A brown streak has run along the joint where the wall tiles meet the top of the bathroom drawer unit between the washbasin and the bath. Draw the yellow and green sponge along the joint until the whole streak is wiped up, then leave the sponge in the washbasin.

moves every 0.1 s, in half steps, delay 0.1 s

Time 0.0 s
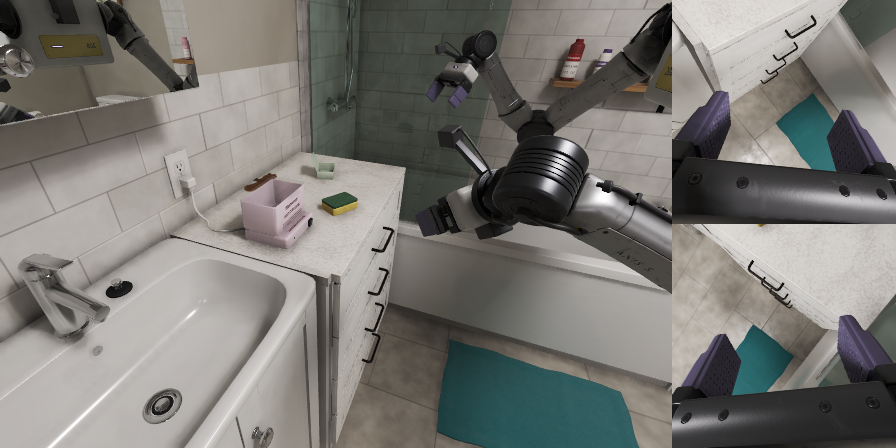C531 R577549508446581476461501592094e659571511 L543567362483564575592482536094e625564304

hold
R498500498498500502500
R495500495495502505500
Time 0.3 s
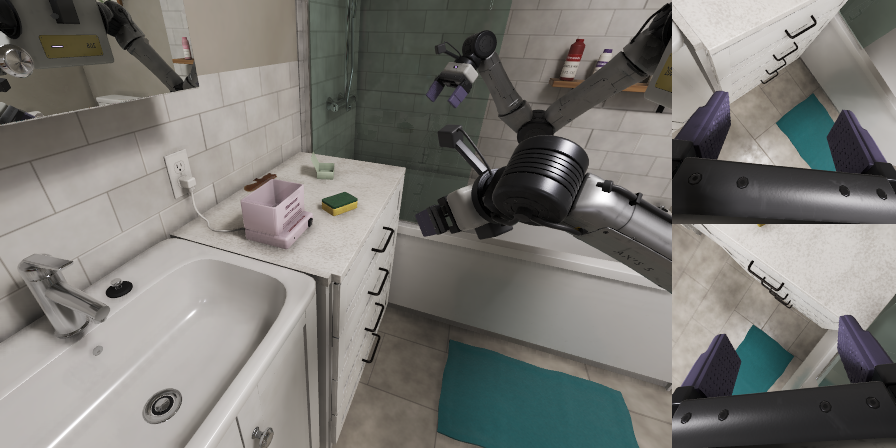C531 R577549508446580476461501592094e659571511 L543567362483564575592482536094e625564304

R492500489492504510500
R489500486489504515500
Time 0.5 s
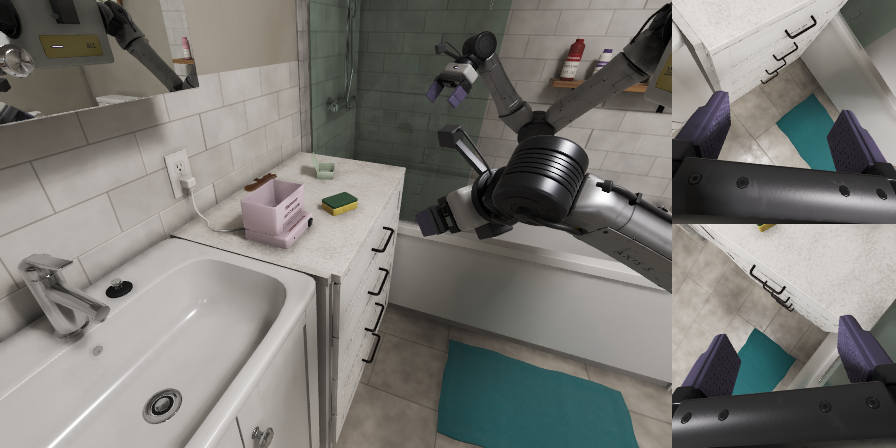C531 R576549507443578475462502592094e659571510 L543567362483564575592482536094e625564304

R489500484485504517500
R489500486485504517500
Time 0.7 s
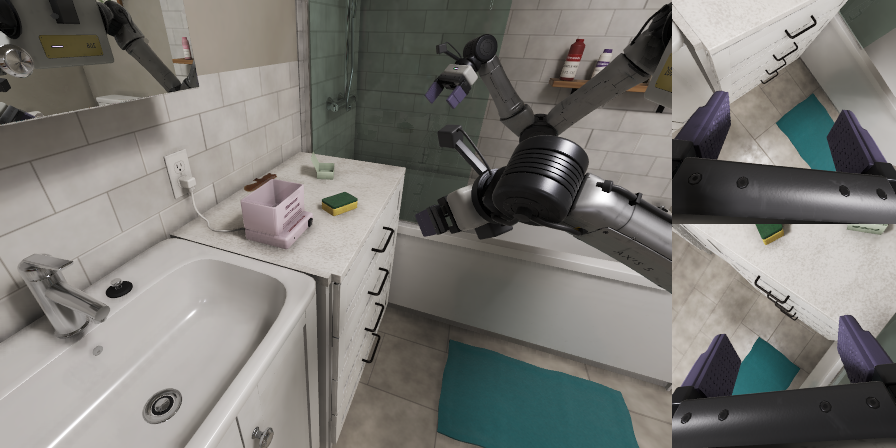C531 R575549506438574472463504593094e660573507 L543567362483564575592482536094e625564304

R489500488489504515500
R492500491492504510500
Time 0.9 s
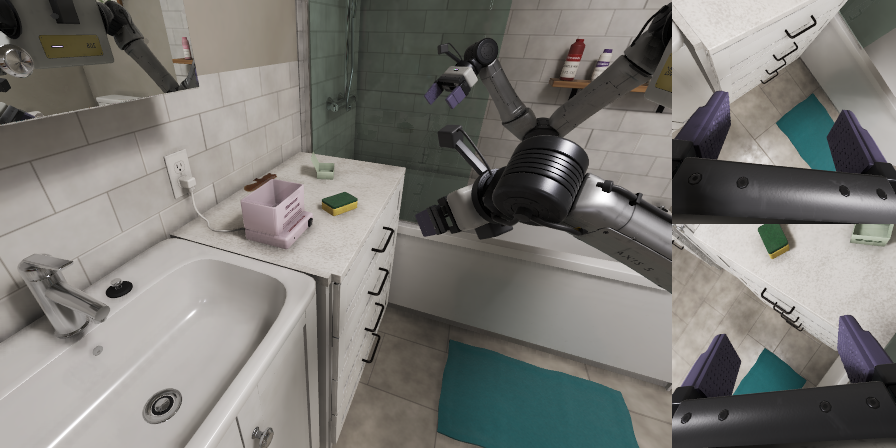C531 R574549504434568469464507593094e661575504 L543567362483564575592482536094e625564304

R497500495495502505500
hold
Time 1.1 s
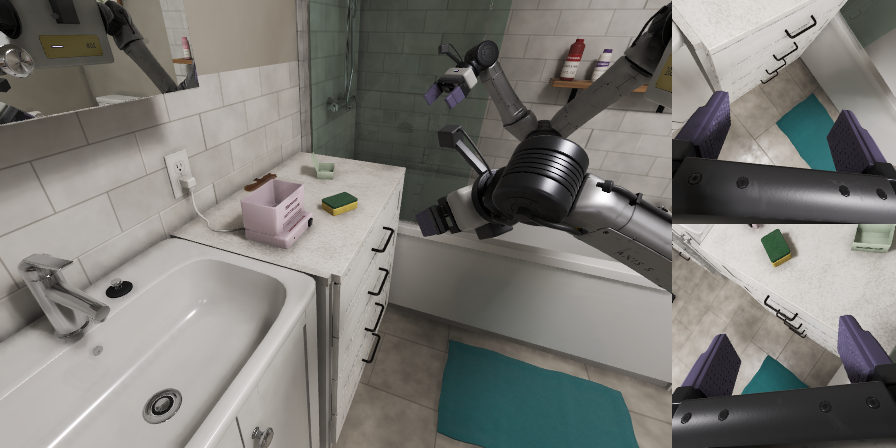C531 R573549503431565468465508593094e661576502 L543567362483564575592482536094e625564304

hold
hold
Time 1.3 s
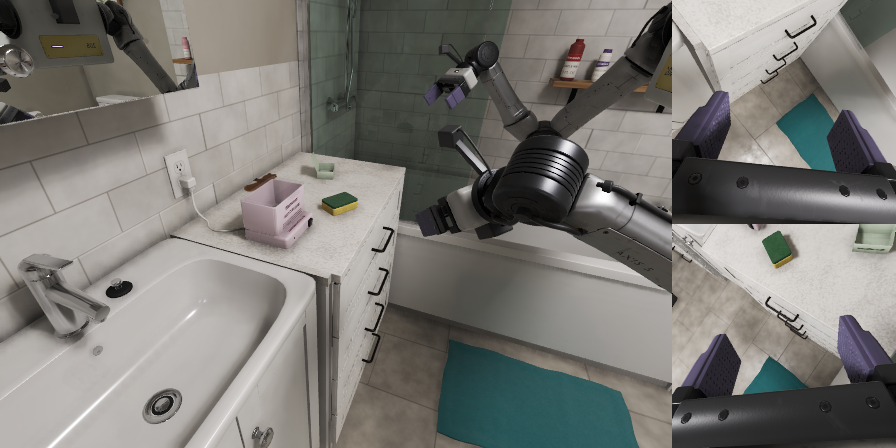C531 R573549503431565468465509593094e662576502 L543567362483564575592482536094e625564304

L500500502
L501502506498504502500
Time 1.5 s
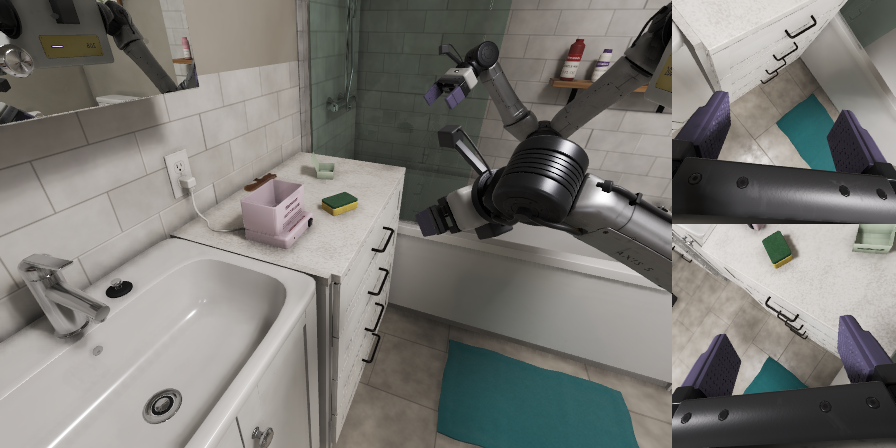C531 R573549503431565468465509593094e662576502 L543567362483564575592482536094e625564304

L503506516497508505500
R498500500 L505510525497514507500
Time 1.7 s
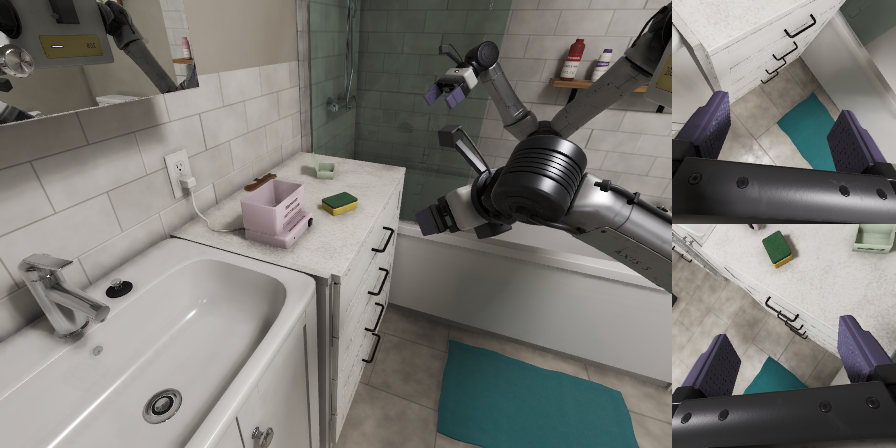C531 R573549503431565468465509593094e662576502 L544568363484564575592483534094e625564305

L509512535496520509500
L511514545492524512500
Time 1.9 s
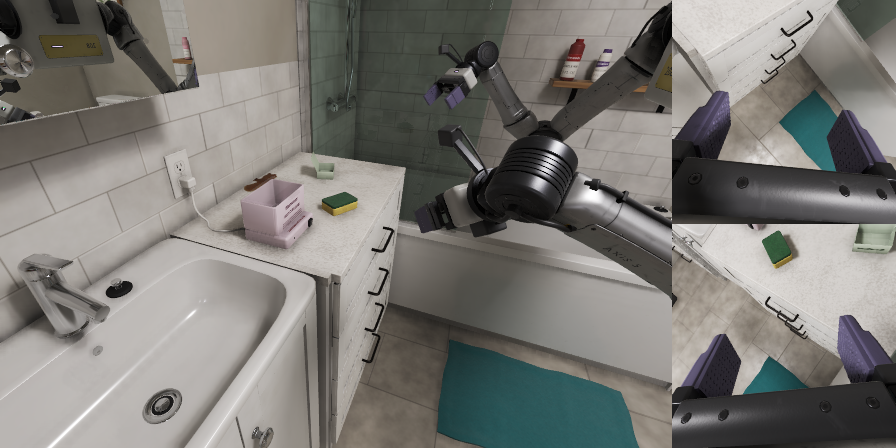C531 R573549503431565468465509593094e661576502 L544569367487565575595486529094e624565305

L515516554493530514500e480508522
L519520563491536518500e477510529
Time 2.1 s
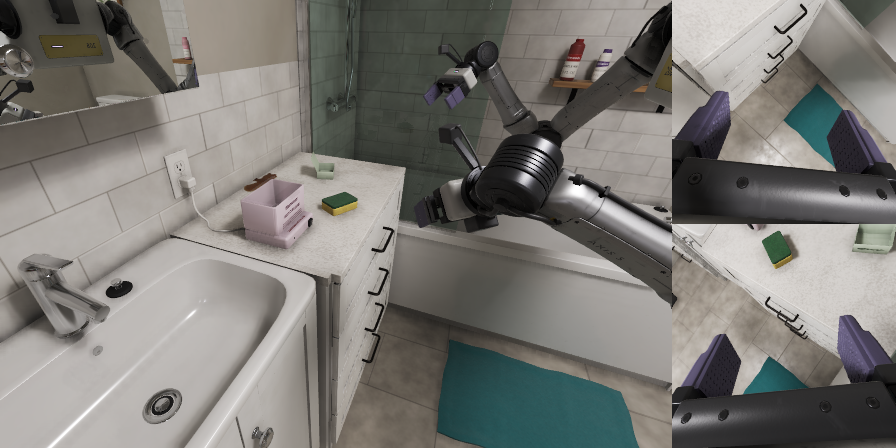C531 R573549503431565468465509593094e661576502 L546570372491567574598492520094e622565307

L523522571492542520500e474508530
L526520576490548522500e470506533
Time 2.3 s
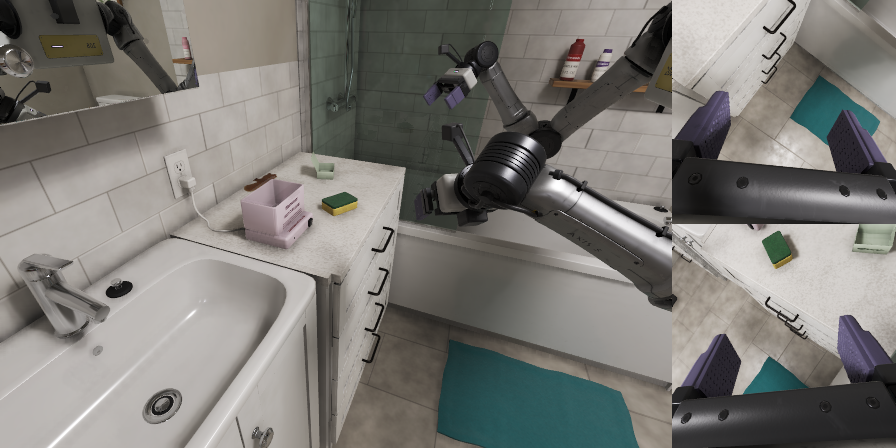C531 R573549503431565468465509593094e661576502 L548573379497569573600499505094e620566310

L531520581491554526500
L538520586492558528500
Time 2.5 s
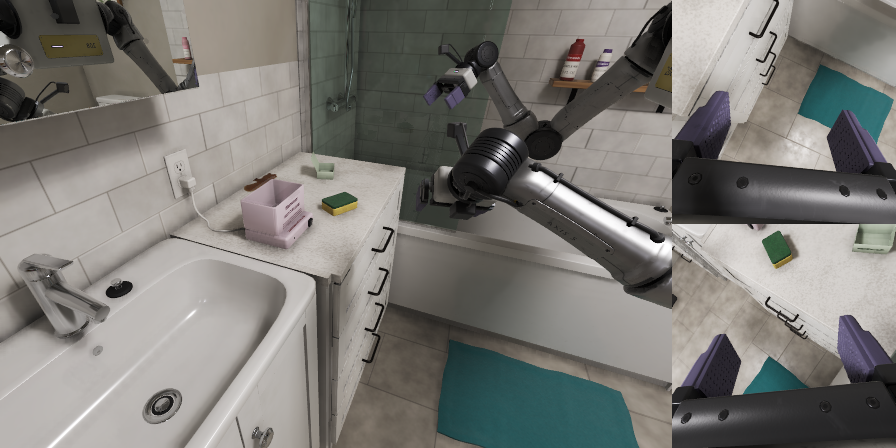C531 R573549503431565468465509593094e661576502 L551575388504571570599508486094e616567313

L544522587490562531500
L546520586490568533500
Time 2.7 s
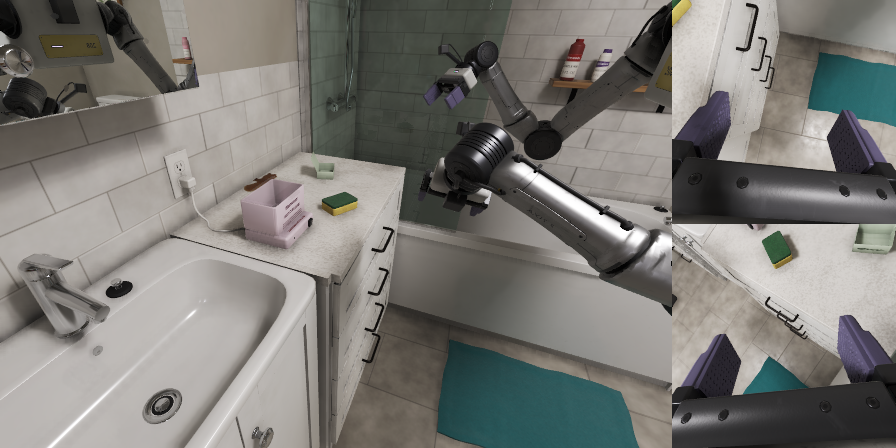C531 R573549503431565468465509593094e661576502 L556577397512574566592518464094e613568318

L550518586493572534500e458496543
L556518582493576536500e456492544
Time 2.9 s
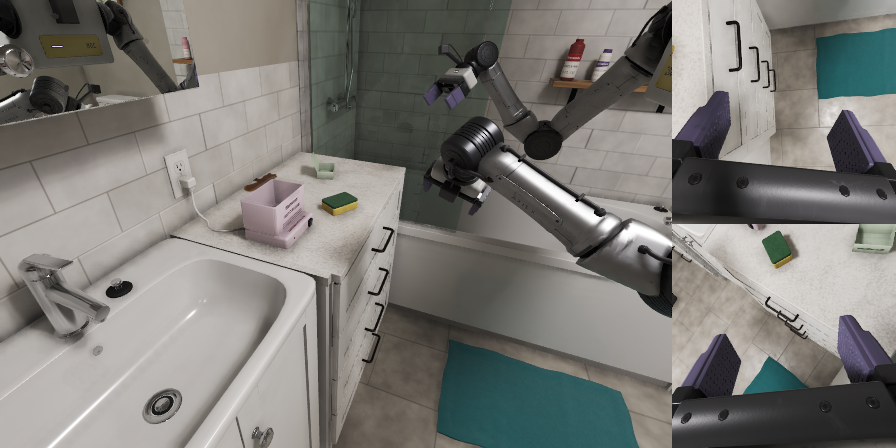C531 R573550503431565468465509593094e661576502 L561580407518579559576527441094e609568323

L558518576493580536500e457490548
L560518571493584536500e455488550
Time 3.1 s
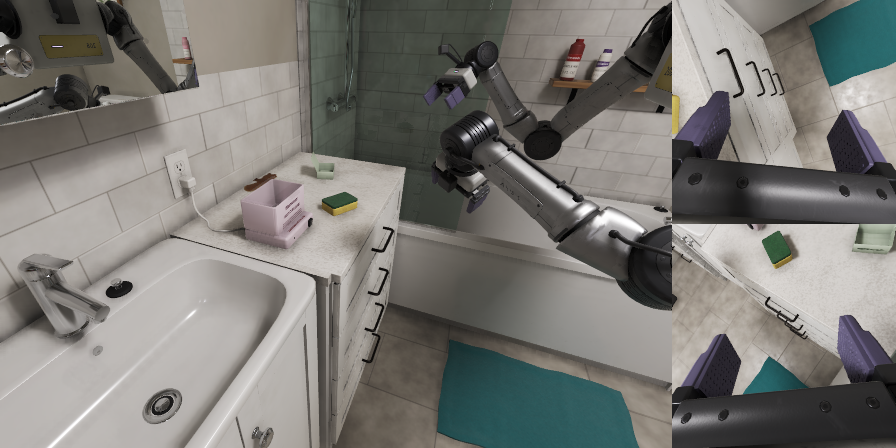C531 R573550503431565468465509593094e661576502 L567582415523583551551534421094e604567328

L560518563491588537500e456484552
L560518555491590535500e456480552
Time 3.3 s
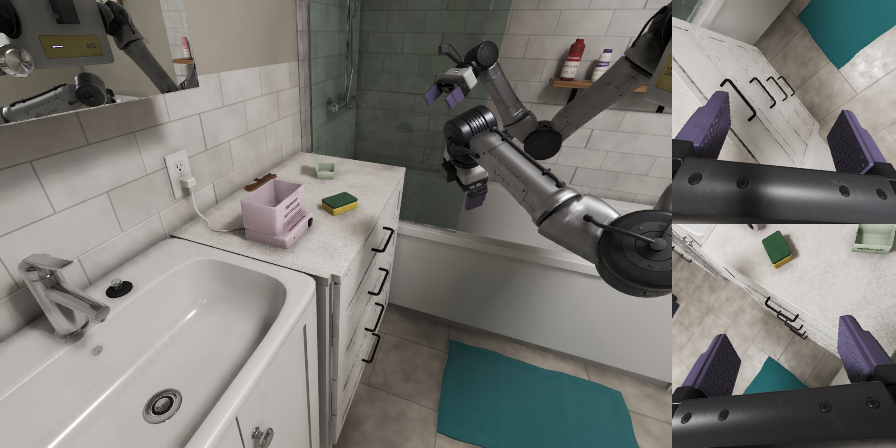C531 R573550503431565468465509593094e661576502 L574584423526588540518536409094e599566333

L558520545491590535500e457476550
L554520534490592533500e459474547
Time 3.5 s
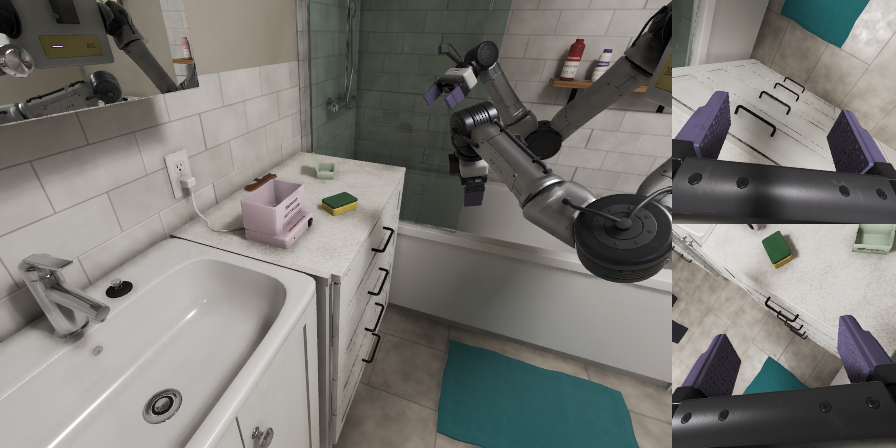C531 R573549503431565468465509593094e661576502 L580586429526593528481533407094e594564339

L550520524488592531500e461470547
L542520516486590529500e461468549
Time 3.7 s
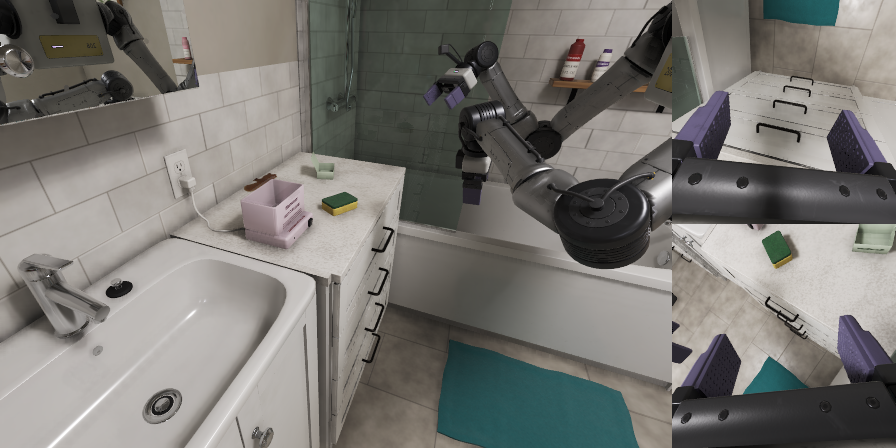C531 R573550503431565468465509593094e661576502 L586588432521596515446525419094e590561344

L536520507483590526500e465466546
L528520498479588525500e466464544
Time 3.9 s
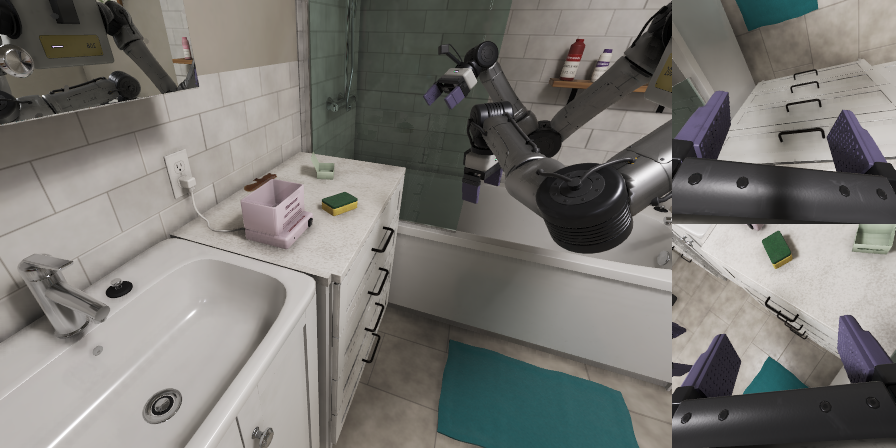C531 R573550503431565468465509593094e661576502 L591591433513599504420513441094e586557349

L521520492476584523500e468462541
L513518485475580519500e469462537
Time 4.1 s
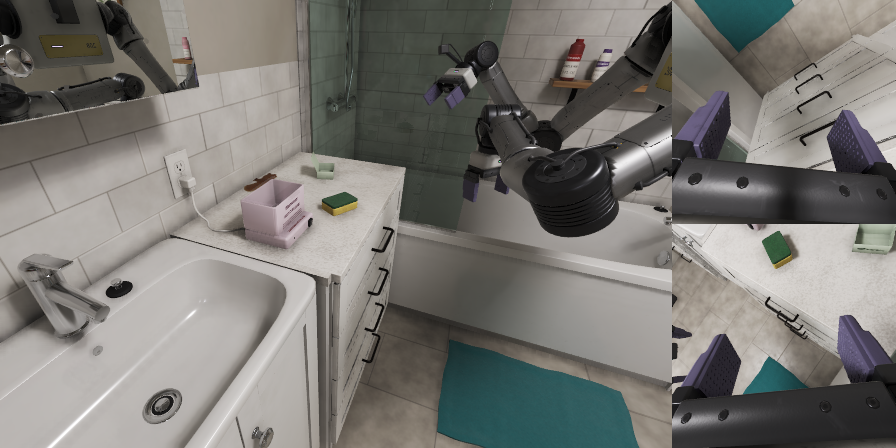C531 R573549503431565468465509593094e661576502 L593593433503600492405501470094e582553354

L504514481473576518500e472460534
L497512476471572516500e476460533
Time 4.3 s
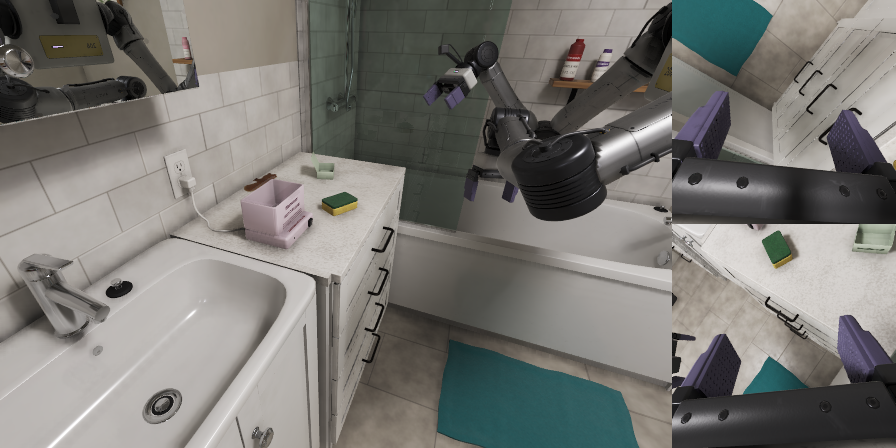C531 R573550503431565468465509593094e661576502 L595595431492598483400492500094e579549359

L493510475470566514500e477462529
L490508473470560514500e481464526
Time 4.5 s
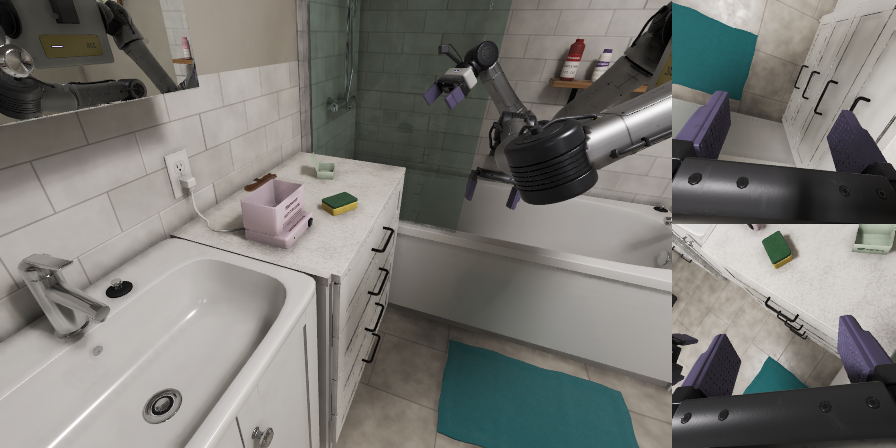C531 R573549503431565468465509593094e661576502 L594596428480595476405487528094e576545362

L487506474470554512500e482466524
L483504475471546510500e486468521
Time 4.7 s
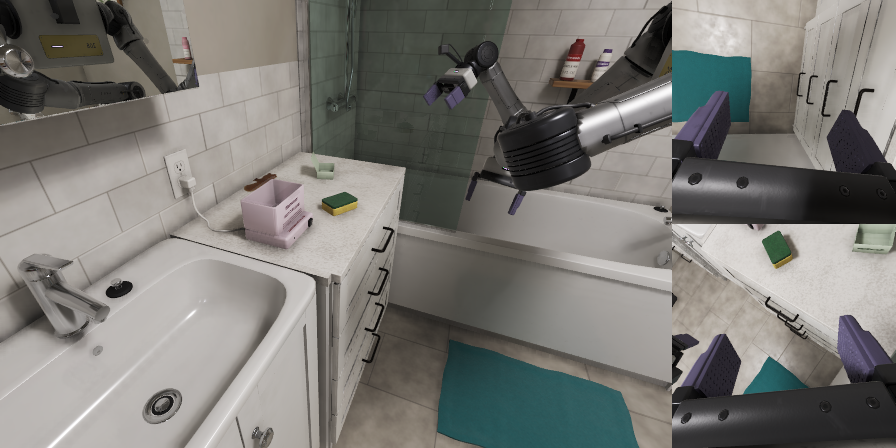C531 R573549503431565468465509593094e661576502 L593597425470591471414487549094e574541365

L483502475473540510500e488472519
L483498477475534507500e489474517
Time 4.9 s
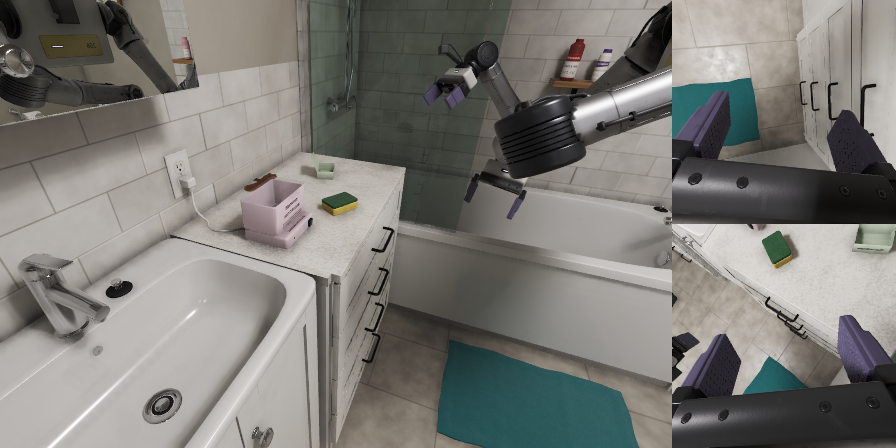C531 R573549503431565468465509593094e661576502 L591598423461586468424490564094e572537367

L484498481479528506500e491476514
L487498484483524506500
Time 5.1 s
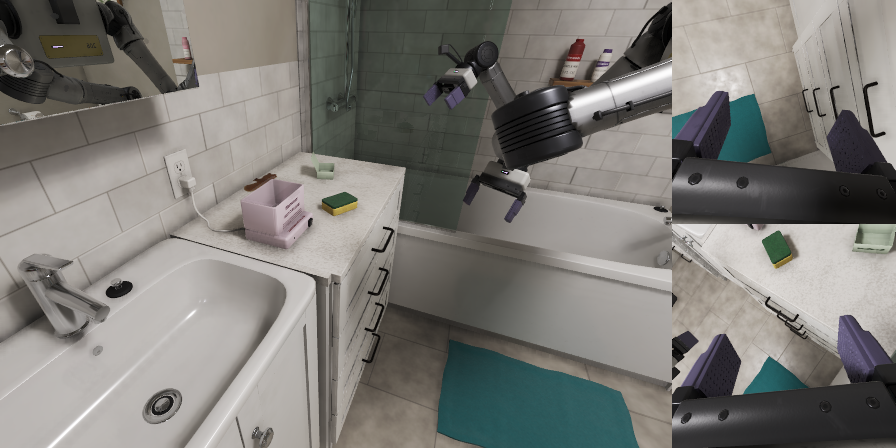C531 R573550503431565468465509593094e661576502 L589598420455582465433494574094e571534369

L489498488486518503500
L494500491490512502500
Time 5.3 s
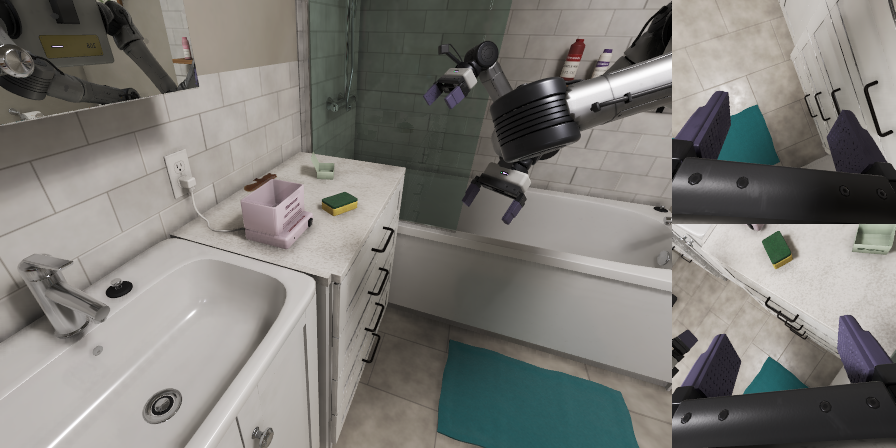C531 R573549503431565468465509593094e661576502 L588597419450579465440498580094e570532370

L495500497494506501500
hold
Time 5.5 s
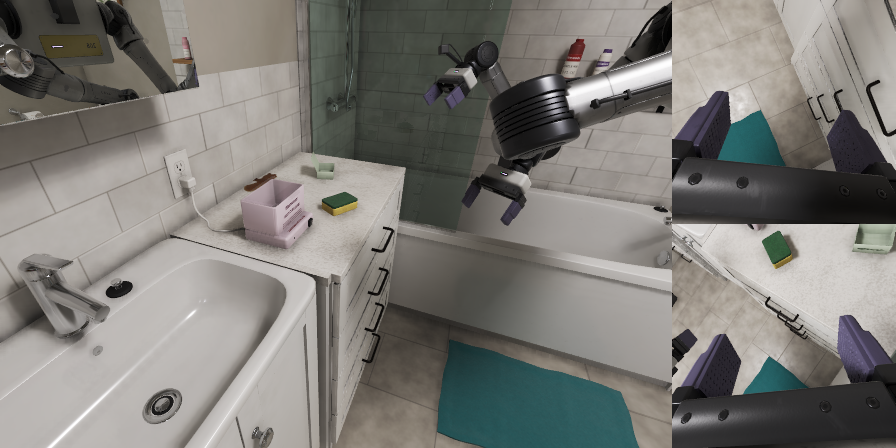C531 R573549503431565468465509593094e661576502 L587597418448578464443500582094e570531371

hold
hold
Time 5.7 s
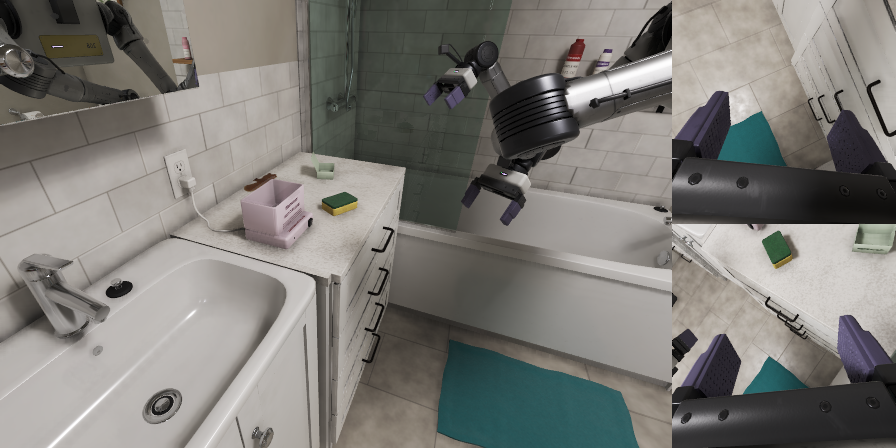C531 R573549503431565468465509593094e661576502 L587597418448577464443500582094e570531371

B503500500
B510500499
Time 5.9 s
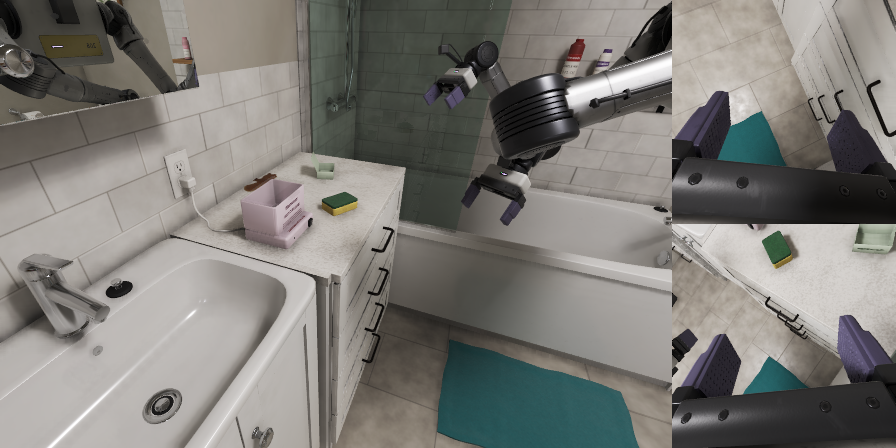C531 R573550503431565468465509593094e661576502 L587597418448577464443500582094e570531371

B520500498
B530500497
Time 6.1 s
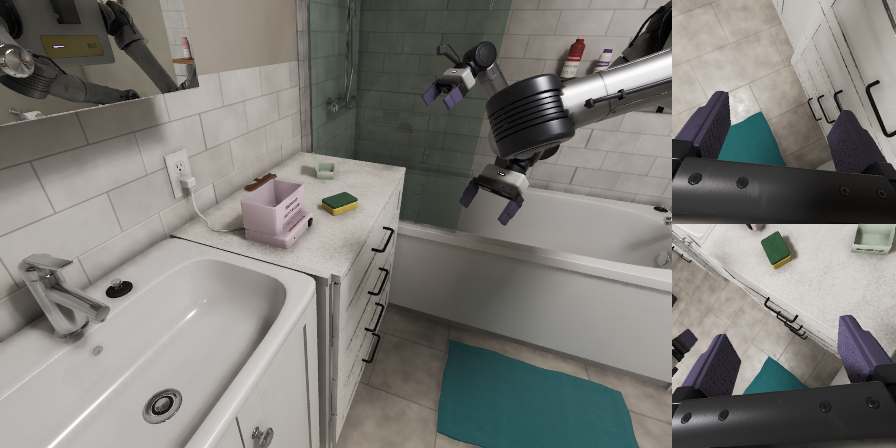C531 R571550504431565468465509593094e660576502 L585598419448577464443500582094e568531372

L496498501 B539500497
B547501496
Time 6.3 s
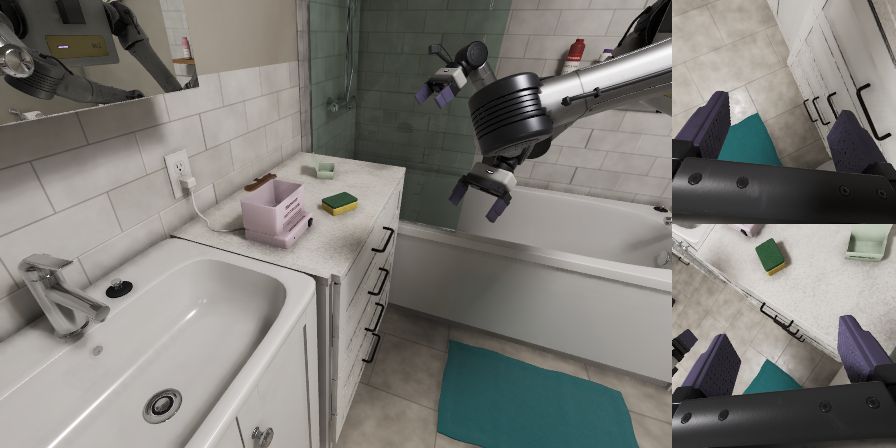C531 R565550508431565469466509593094e655576505 L578597422448577464443500582094e562531375

B554501496
B560501495
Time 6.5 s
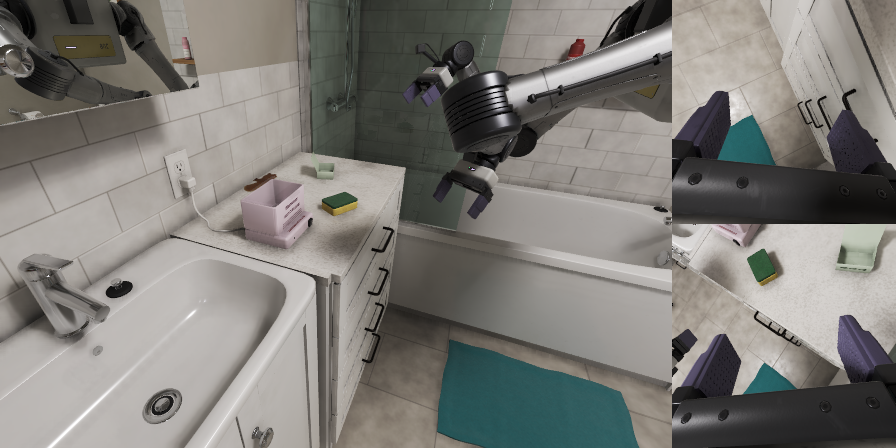C531 R555550512430565469466509594094e646576508 L568597427448577464444500583094e553531379

B564501495
B566501494
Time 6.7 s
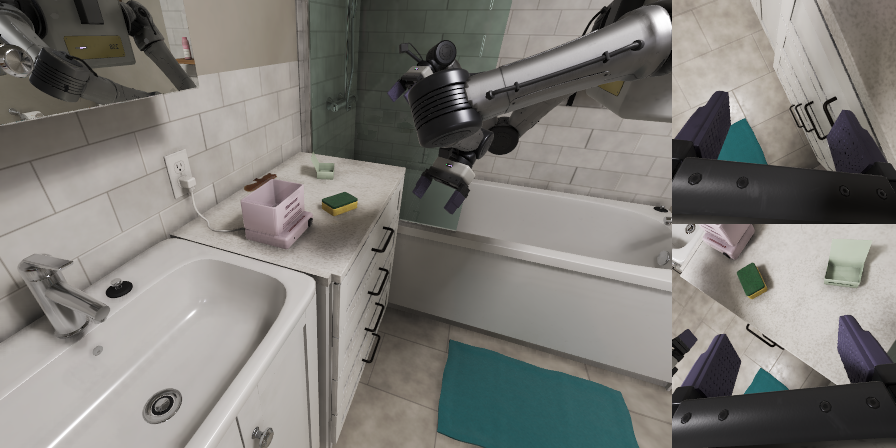C531 R543549518430565469467509594094e635576513 L555597433447577465445500583094e541531384

R500500500 B567502494
B567503494
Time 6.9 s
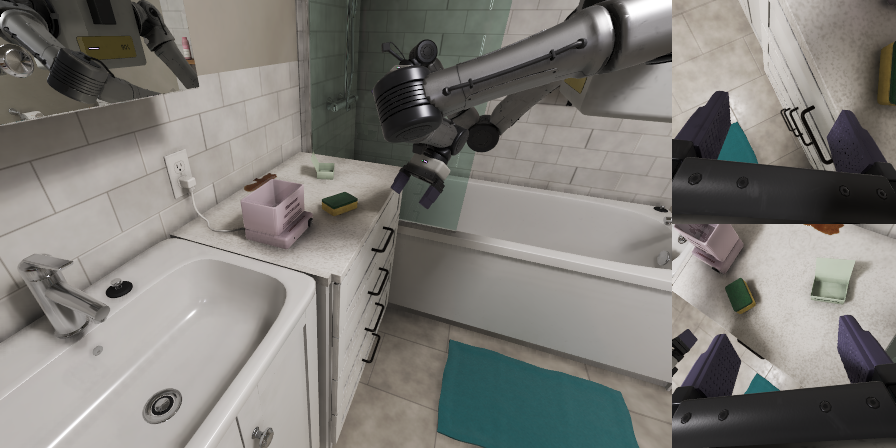C531 R530549525430565470468509594094e622576519 L542597439447577465445500584094e527531391

B566502495
B563502495
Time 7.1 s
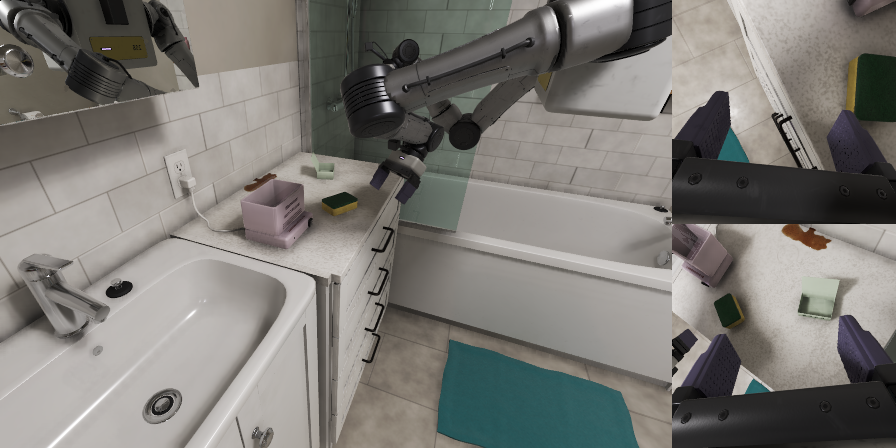C531 R517550531430565471468509594094e609576525 L528597445447577466446500584094e513531398

B558503495
B552503495
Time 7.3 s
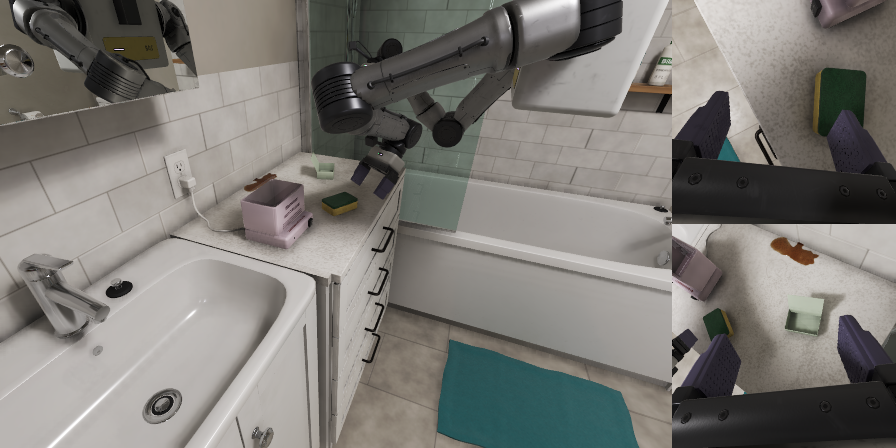C531 R506549538429565471469508595094e597576530 L516597452446577466447500585094e500531404

B545502496
B537502497
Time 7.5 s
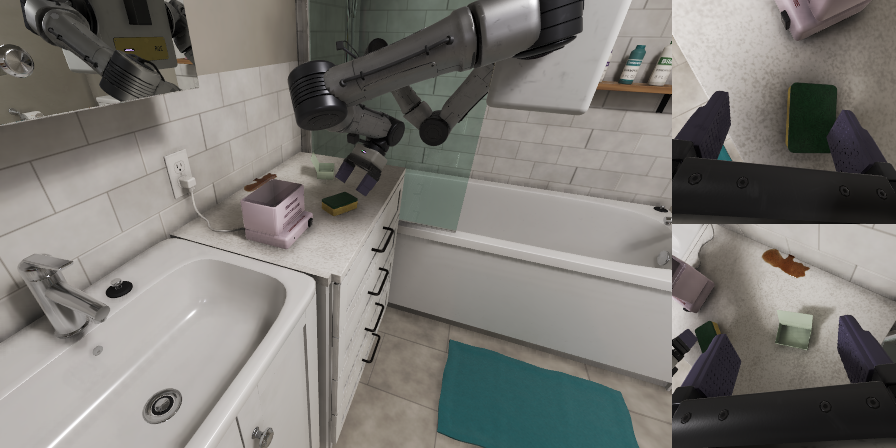C531 R496549542429565472470509595094e586576535 L505597456446577466447500585094e488531409

B528502498
B518501498
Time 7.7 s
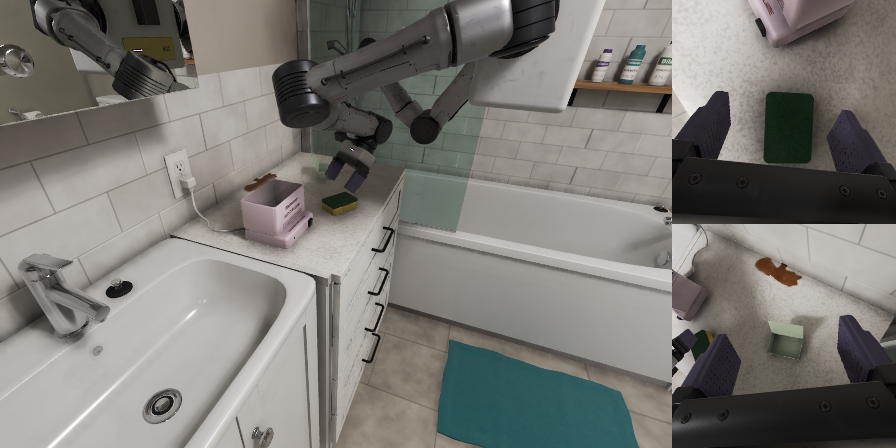C531 R489549546429565472470508595094e579576538 L498597460446577467448500585094e480531413

hold
hold
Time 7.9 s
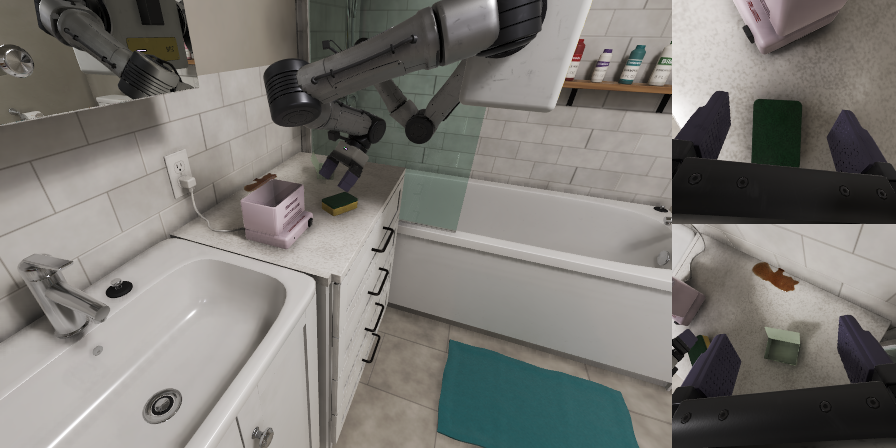C531 R486549547429565472470509595094e575576540 L495597461446577467448500585094e476531415

hold
hold
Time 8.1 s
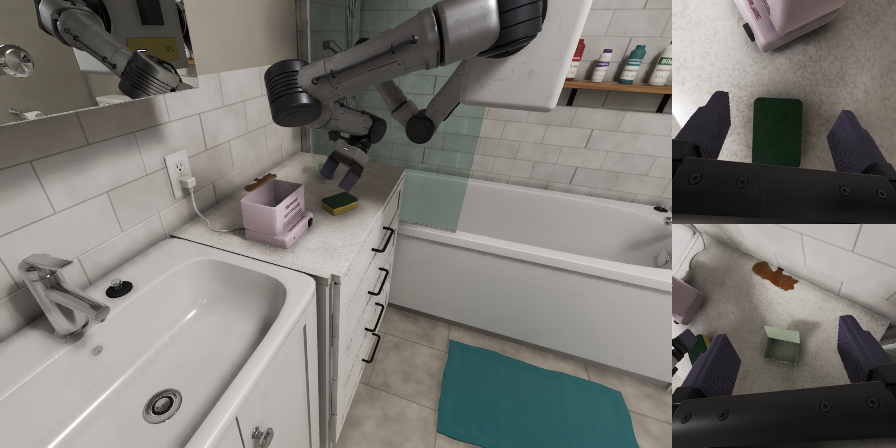C531 R487550547429565472470509595094e575576540 L496597461446577467448500585094e476531415

hold
hold
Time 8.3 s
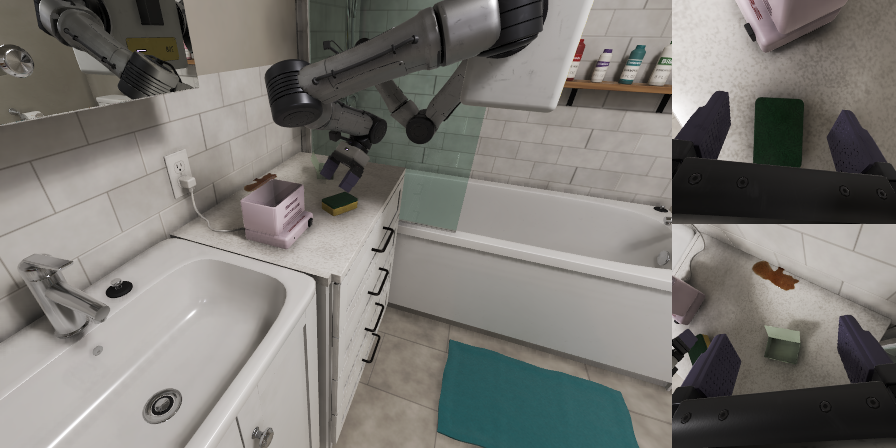C531 R487549547429565472470509595094e575576540 L496597461446577467448500585094e476531415

hold
L502510501497498505500e501496520
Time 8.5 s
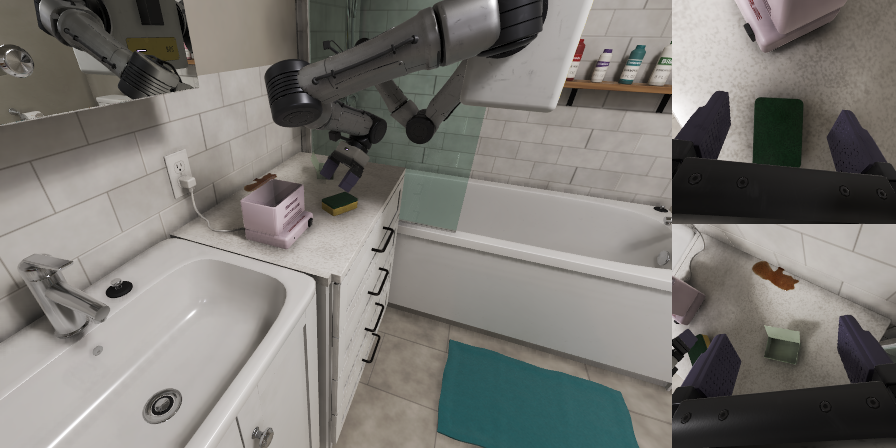C531 R487550547429565472470509595094e575576540 L496597461446577467448500585094e476531415

L503524505494498510500e507496542
L507540511491496513500e517516547
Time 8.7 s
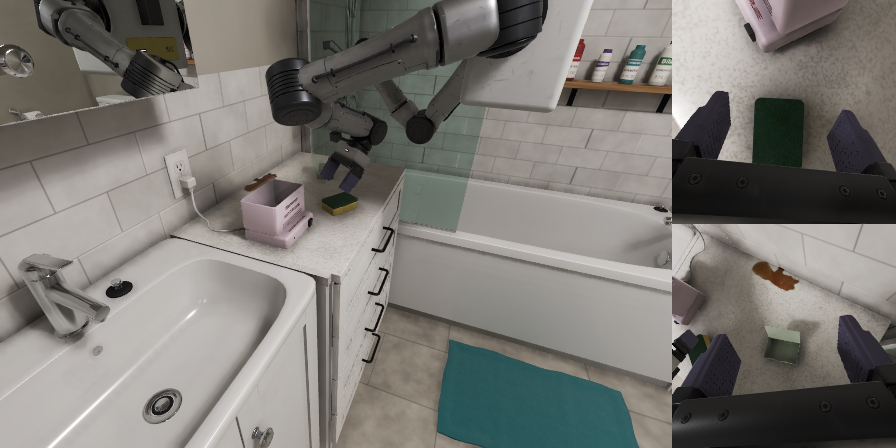C531 R487550547429565472470509595094e575576540 L496599461444575465447500585094e476531417

L509550510492496515500e526536545
L510552506492498510500
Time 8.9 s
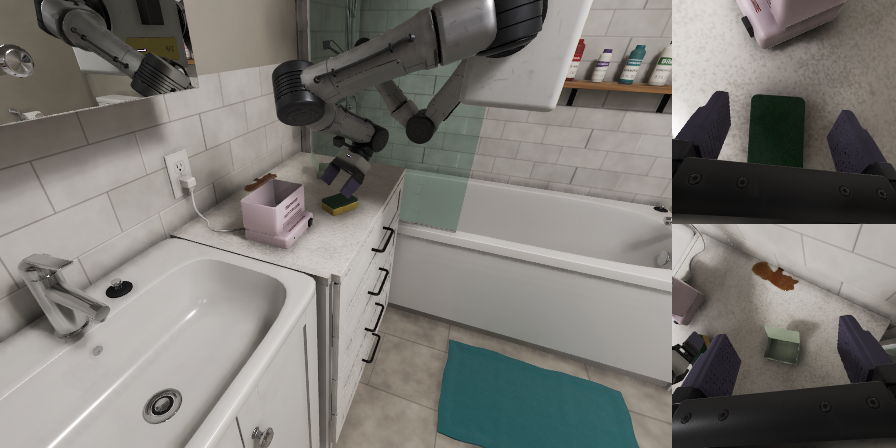C531 R487549547429565472470509595094e575576540 L497604462441571462446500584094e478532422

L505546505495498505500
L503538503
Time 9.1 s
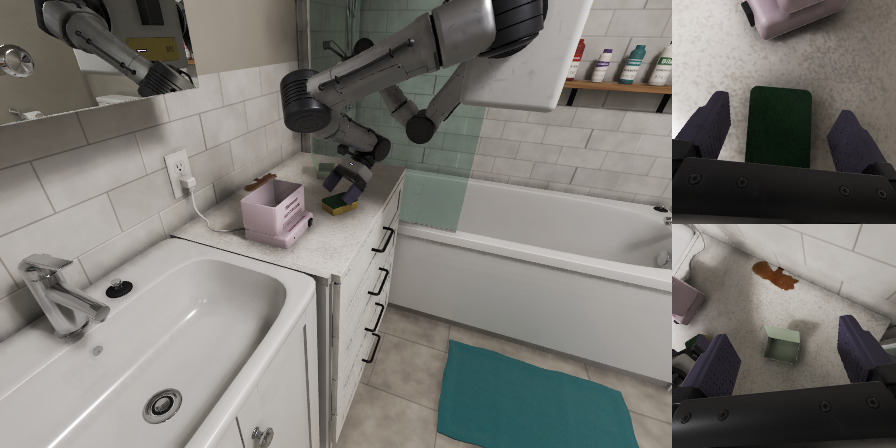C531 R487550547429565472471509595094e575576540 L498609463439568460445501584094e481536426

L502530501
L500516500
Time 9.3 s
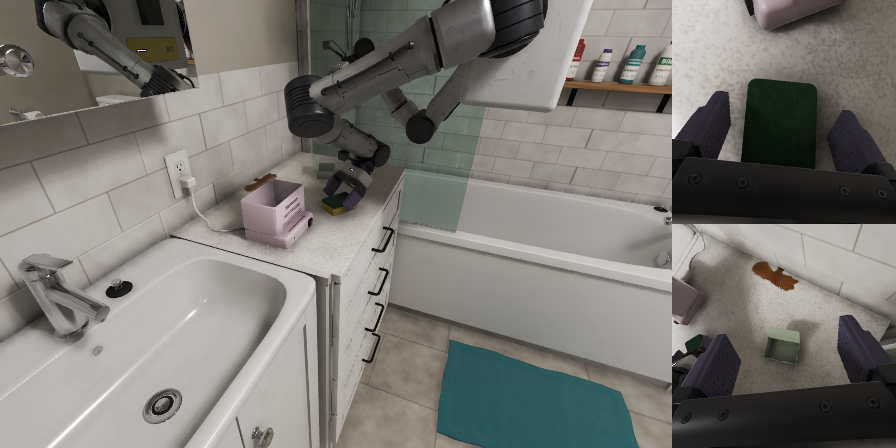C531 R487549547429565472470509595094e575576540 L498613463439568459445501583094e483539427

L500506500
hold
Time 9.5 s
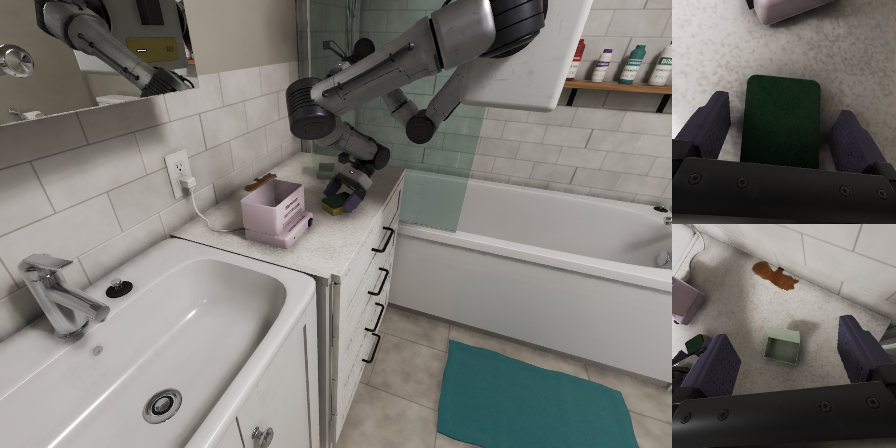C531 R487549547429565472470509595094e575576540 L498615463439568459445501583094e483540427

L500500500500500500460
L500500500500500500460
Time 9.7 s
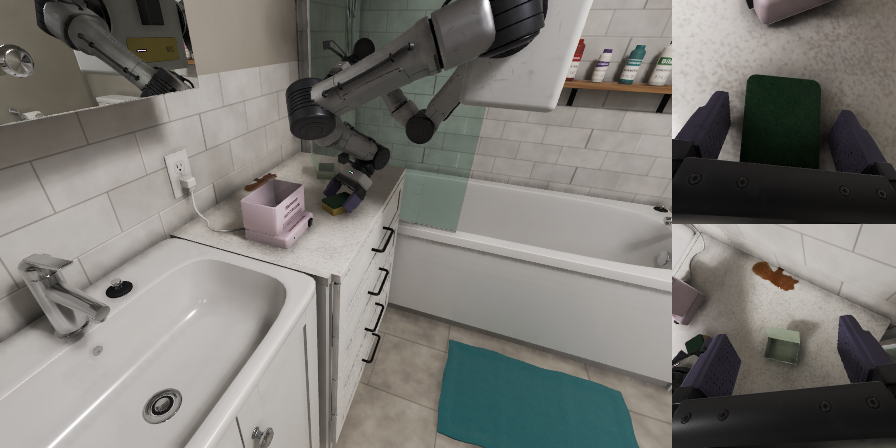C531 R487549547429565472470509595094e575576540 L498615463439568459445501583094e483541427

L500500500500500500460
L500500500500500500460
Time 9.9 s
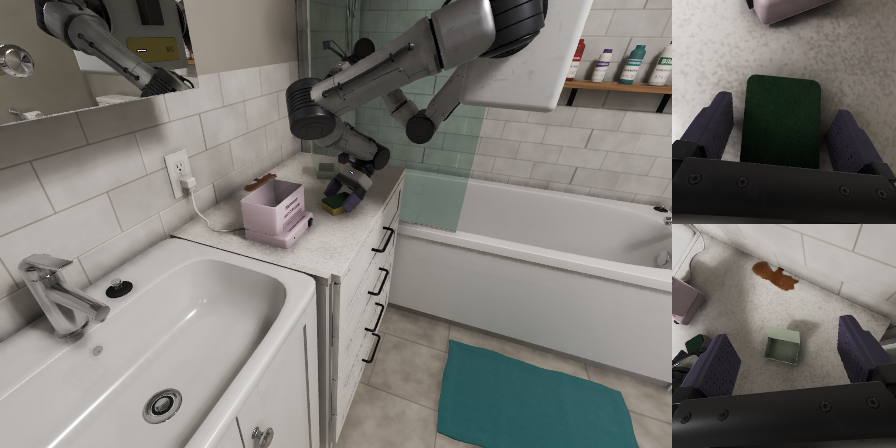C531 R487549547429565472470509595094e575576540 L498615463439568459445501583084e483541427

L500500500500500500460
L500500500500500500465
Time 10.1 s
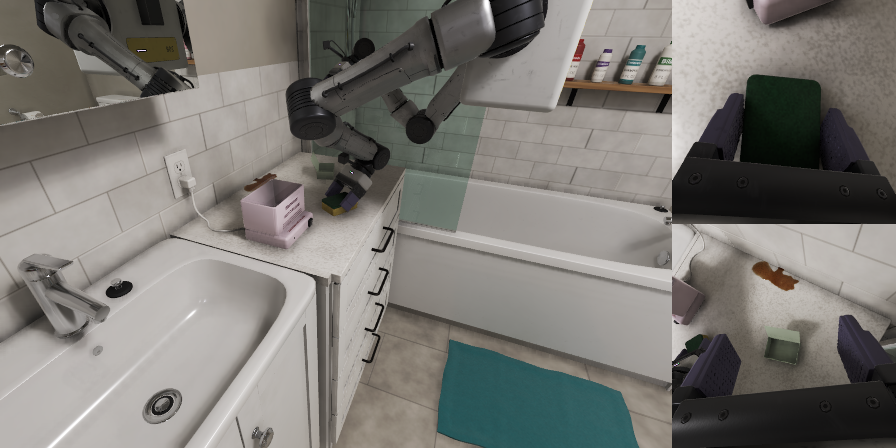C531 R487549547429565472470509595094e575576540 L498615463439568459445501583066e483541427

hold
hold
